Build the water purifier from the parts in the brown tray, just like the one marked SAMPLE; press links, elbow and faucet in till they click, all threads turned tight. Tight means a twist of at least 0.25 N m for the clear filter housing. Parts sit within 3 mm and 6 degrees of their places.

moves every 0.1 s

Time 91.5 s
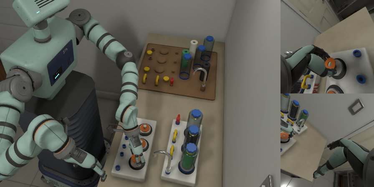C548 R459694346500600500592500462081t513490603i518589604m503590605e381697348 L494750387500600500454500589036t513487604i518438605m504438605e482701482

L500499502
hold
hold
hold
L500498503
L500498504
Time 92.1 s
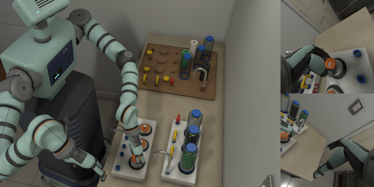C548 R459694346500600500592500462081t513490603i518589604m503590605e381697348 L494750387500600500454500589036t513487604i518438605m504438605e482702482

hold
hold
hold
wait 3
L499499501501500500500
L498500501
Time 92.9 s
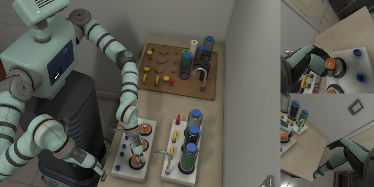C548 R459694346500600500592500462081t513490603i518589604m503590605e381697348 L494751387500600501454499589036t513487604i518438605m504438605e482702482

L498501501
L499502502
L499503502
L499503502
hold
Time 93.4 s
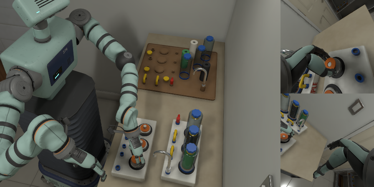C548 R459694346500600500592500462081t513490603i518589604m503590605e381697348 L494753387500600501453499589036t513487604i518438605m504438605e481703482

hold
hold
L500504502
L500508502t500497500
L499505502t500499500i500501500m500501500
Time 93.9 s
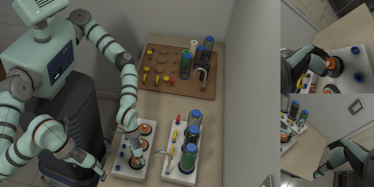C548 R459694346500600500592500462081t513490603i518589604m503590605e381697348 L494755387500600501454499589037t513488604i518438605m504438605e481704482

Lt500501500i500499500m500499500
Lt500501500i500498500m500498500
Lt500502500i500498500m500498500
Lt500503500i500497500m500497500
Lt500504500i500494500m500495500
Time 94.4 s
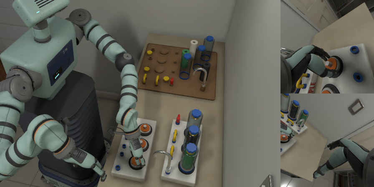C548 R459694346500600500592500462081t513490603i518589604m503590605e381697348 L494755387500600501454499589043t513490604i518435605m504434605e481704482

Lt500501500
Lm500497500
hold
Li499500500
hold
L499497501
L499488501
L500479504t500497500i500503500m500502500
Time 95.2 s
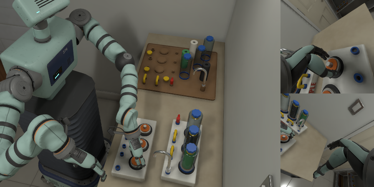C548 R459694346500600500592500462081t513490603i518589604m503590605e381697348 L494754387500600501454499589047t513491604i517431605m504431605e481703482

L502473514500498500500t500491500i500508500m500508500e514487511
L505472525500495501500t500498500i500503500m500503500e521487521
L507481538500492501500t500496500i500502500e524493531
L509491548500491500500t500499500i500502500m500502500
L510496552501490500500t500496500i500505500m500505500
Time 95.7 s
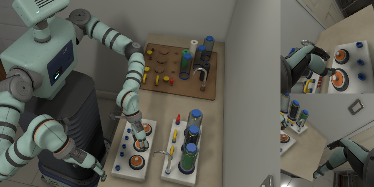C548 R459694346500600500592500462081t513490603i518589604m503590605e381697348 L497743400500600500446500584038t513486604i517436605m504435605e493699497

L510498552501490500500t500496500i500505500
L511499551500490500500t500496500i500504500m500505500
L511500551500490501500t500499500i500501500m500501500
L510499552501490501500t500497500i500502500m500501500
L510499552501490500500t499500500i500501500
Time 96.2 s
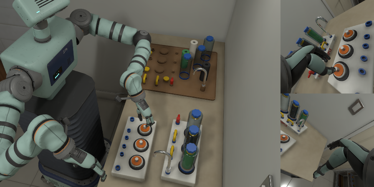C548 R459694346500600500592500462081t513490603i518589604m503590605e381697348 L503743427500600500431500573028t513482605i517441605m504441605e500699521

L510499552501490500500t500497500i500503500m500501500
L510499552501490500500t500499500i501500500
L511499551501490500500i500499500
L511500552501490500500
L510500552500490501500
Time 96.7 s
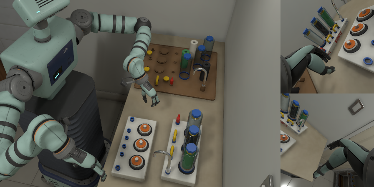C548 R459694346500600500592500462081t513490603i518589604m503590605e381697348 L510743458500600500418500557025t513480605i518442605m504442605e500697546

L510499551500490501500
L510499551501490500500
L511499551501490500500e485485541
L511499551500490500500
L510499551500490500500
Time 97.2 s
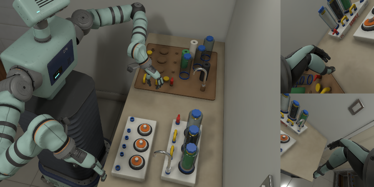C548 R459694346500600500592500462081t513490603i518589604m503590605e381697348 L516743485500600499409500541025t513480605i517442605m504442605e492690570

L510500551501490500500
L510502549501490500500
L509508546500490500500
L508514540500492500500
L505518525500495500500
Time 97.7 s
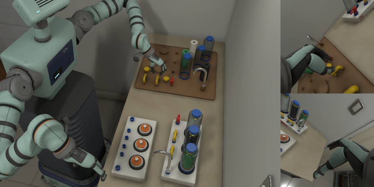C548 R459694346500600500592500462081t513490603i518589604m503590605e381697348 L521746509500600499403500525025t513480605i517442605m504442605e480683587

L502519510
L500512502
L499503501
hold
hold
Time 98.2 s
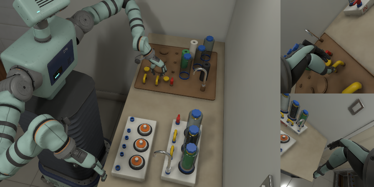C548 R459694346500600500592500462081t513490603i518589604m503590605e381697348 L522753513500600500402500522025t513480605i517442605m504442605e479685587

hold
hold
L500499499
hold
L499499500
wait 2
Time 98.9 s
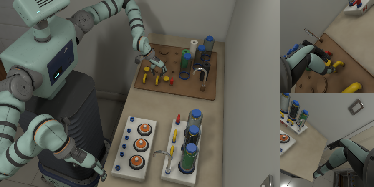C548 R459694346500600500592500462081t513490603i518589604m503590605e381697348 L522753513500600500402500522025t513480605i517442605m504442605e479685587

hold
L499505500
L498511500501499499500
L499513500
L499512501500500500500
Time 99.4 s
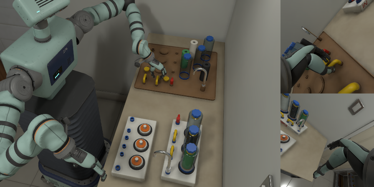C548 R459694346500600500592500462081t513490603i518589604m503590605e381697348 L522758513500600500402500521025t513480605i517442605m504442605e480689586

L499507501
hold
hold
Lt500497500i500503500m500502500
Lt500495500i500505500m500504500
Lt500495500i500505500m500504500
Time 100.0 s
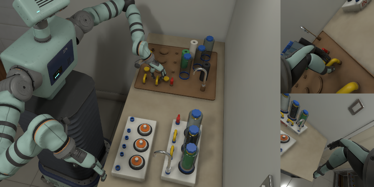C548 R459694346500600500592500462081t513490603i518589604m503590605e381697348 L522759513500600500402500521021t513477605i517444605m504443605e480690586

Lt500495500i500506500m500504500
Lt500496500i500506500m500505500
Lt500495500i500506500
Lt500495500i500506500m500505500
Lt500500499i500501499m500505500
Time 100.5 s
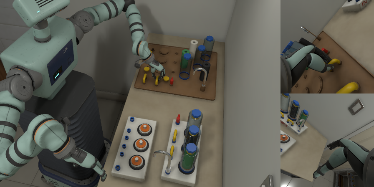C548 R459694346500600500592500462081t513490603i518589604m503590605e381697348 L522759513500600500402500521009t513472605i518451606m504450605e480690586

Lt500501499m500505500
Lt500493498i500505498m500500499
L499499500t501487497i500508498m500500499
Lt501486497i500509498
L499497500t501488497m500502499
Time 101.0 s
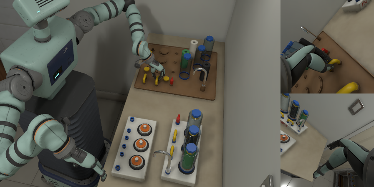C548 R459694346500600500592500462081t513490603i518589604m503590605e381697348 L522759513500600500402500521007t513471605i518452606m504450605e480690586

L499490501m500503499
L499481500
L497475495
L493473487
L488475474e515497485
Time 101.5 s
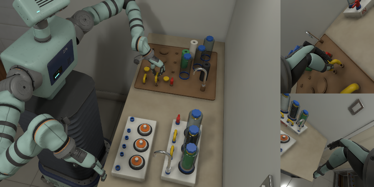C548 R459694346500600500592500462081t513490603i518589604m503590605e381697348 L520750510500600500402500521007t513471605i518452606m504450605e480686586

L484479462
L481485456
L480491453
L479495452
L479497452
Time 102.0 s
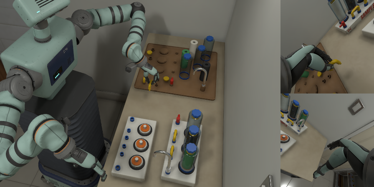C548 R459694346500600500592500462081t513490603i518589604m503590605e381697348 L511743486500600500402500521007t513471605i519453606m504450605e494692566

L479498453
L479499453
L480499453
L480498453
L479498453t503489496i499509496
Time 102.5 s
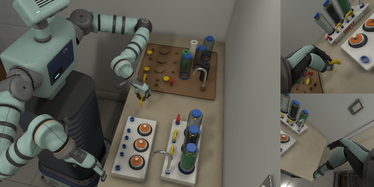C548 R459694346500600500592500462081t513490603i518589604m503590605e381697348 L500743459500600501402500521007t513471605i518453606m504450605e502695535

L479499453
L479499453
L479498453
L480498455
L482499458
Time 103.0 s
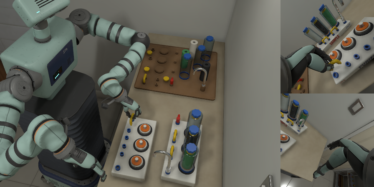C548 R459694346500600500592500462081t513490603i518589604m503590605e381697348 L488743432500600501402500521007t513471605i519453605m504451605e497694505

L486502469
L491505481
L496503492
L498500499
hold
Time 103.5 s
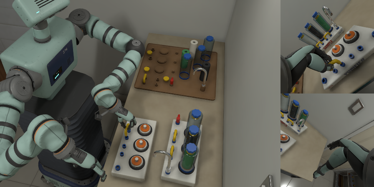C548 R459694346500600500592500462081t513490603i518589604m503590605e381697348 L484745422500600501402500521007t513471605i519453605m504451605e492695495

hold
hold
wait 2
L500498502
hold
Lt502490497i498509497
